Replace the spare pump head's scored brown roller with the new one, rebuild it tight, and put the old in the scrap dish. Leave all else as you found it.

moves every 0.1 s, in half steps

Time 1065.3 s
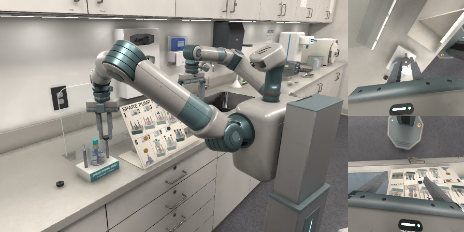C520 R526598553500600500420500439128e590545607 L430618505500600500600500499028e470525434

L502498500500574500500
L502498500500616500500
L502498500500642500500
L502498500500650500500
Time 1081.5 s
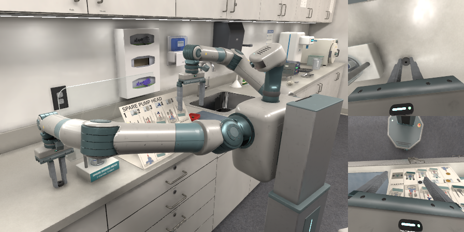C520 R526598553500600500420500439128e590545607 L390652468500600500433500425026e454575411

L504438498
L504404500
L506388502500498500500
L512386505500488500500
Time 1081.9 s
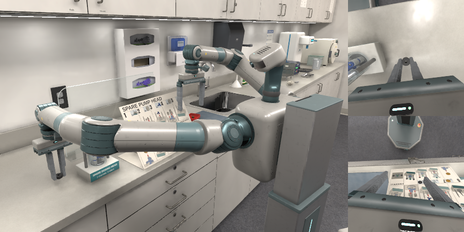C520 R526598553500600500420500439128e590545607 L390643468499600501434500425026e455571411

L518394509500470498500
L525408515500440498500
L531420521500410498500
L537428524500388500500e505466512
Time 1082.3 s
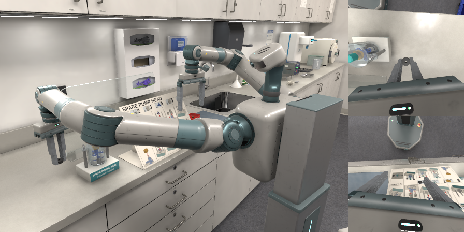C520 R526598553500600500420500439128e590545607 L393626470500600501455501411026e456565412

L543434528498378500500
L545436530500374500500
L545438530500372500500
L546438532500372500500
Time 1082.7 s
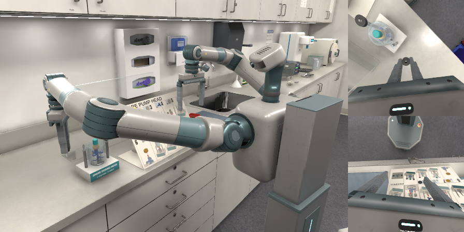C520 R526598553500600500420500439128e590545607 L399616474499600500520500402026e458559413

L546436532500372500500
L548436532502372500500
L545440530502372500500
L543448528502372500500
